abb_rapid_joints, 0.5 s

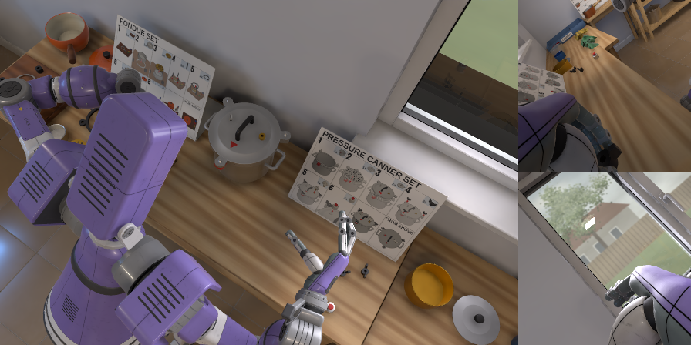R joints 30 35 57 139 -92 74 -111, 358 -301 512, 51 86 -7, 84 -47 27, 96, tips 15 -12 123, 21 106 124, 4 106 125, -13 107 122. L joints 50 84 -34 123 111 -65 -53, 343 254 202, 0 2 -100, -13 99 2, 14, tips 15 -33 124, 23 -61 125, 6 -63 125, -10 -43 56. Torso joints 473. Base. Camera 43 -383 1335, 35 28 -90, 70 -72 5
T_ROB_R: MoveAbsJ [29.9,34.8,57.0,139.3,-91.5,73.7,-110.8], vmax, fine, tool0;
T_ROB_R: g_MoveTo 96.0;
T_ROB_R: Set_thumb [15.0,-12.0,123.1];
T_ROB_R: Set_index [21.1,105.6,124.2];
T_ROB_R: Set_middle [4.0,106.3,125.3];
T_ROB_R: Set_ring [-12.5,106.7,121.6];
T_ROB_L: MoveAbsJ [49.6,84.1,-34.3,122.7,110.9,-64.8,-53.2], vmax, fine, tool0;
T_ROB_L: g_MoveTo 13.8;
T_ROB_L: Set_thumb [14.6,-32.9,123.8];
T_ROB_L: Set_index [23.4,-60.8,124.8];
T_ROB_L: Set_middle [6.0,-62.6,125.0];
T_ROB_L: Set_ring [-10.0,-43.3,55.6];
Set_torso [473.1];
Set_base [0.0,0.0,0.0];

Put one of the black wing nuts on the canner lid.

T_ROB_L: MoveAbsJ [62.0,71.3,-40.0,134.7,76.2,-65.8,8.1], vmax, fine, tool0;
T_ROB_L: g_MoveTo 0.1;
T_ROB_L: Set_thumb [15.3,-47.2,119.3];
T_ROB_L: Set_index [22.1,-55.1,122.8];
T_ROB_L: Set_middle [5.8,-54.3,121.7];
T_ROB_L: Set_ring [-10.0,-43.3,55.5];
Set_base [-0.1,-0.2,0.0];
